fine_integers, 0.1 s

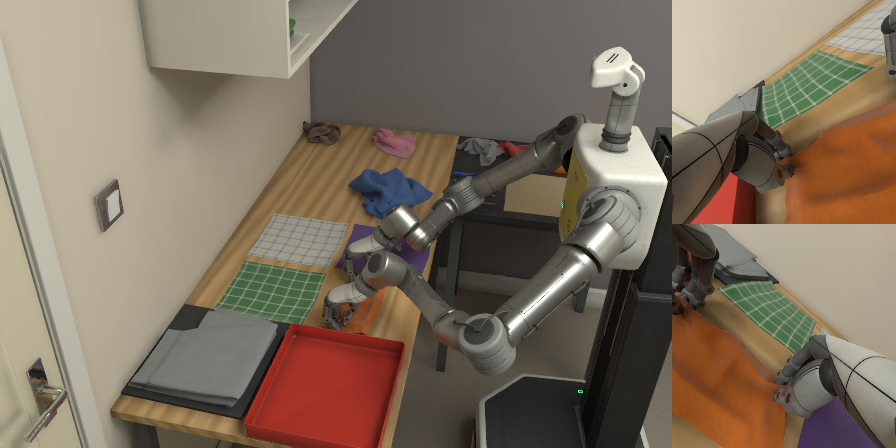R 669 7 17, 1 1 -100, 100 0 1, 0, tips 17 43 133, 25 57 135, 7 58 135, -11 53 131. L 692 205 17, 2 0 -100, -100 0 -2, 0, tips 18 -45 132, 26 -59 135, 6 -60 135, -11 -56 131. Base. Camera 493 1594 1195, 13 -84 -53, -99 -15 0
66930,685,1688,22208,22158,227,0,1748,4329,13274,2526,5716,13536,659,5793,13488,-1145,5317,13124,69164,20450,1650,-22182,22118,-225,0,1784,-4524,13226,2558,-5927,13497,603,-5994,13471,-1099,-5562,13124,0,0,0

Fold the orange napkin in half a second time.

66807,632,2682,22211,22160,215,0,1952,6692,12253,2134,4119,12827,615,5052,13145,-1145,5243,13118,68940,20460,2762,-22181,22130,-229,0,1984,-6670,12264,2225,-4401,12888,603,-5223,13163,-1100,-5499,13122,0,-1,1
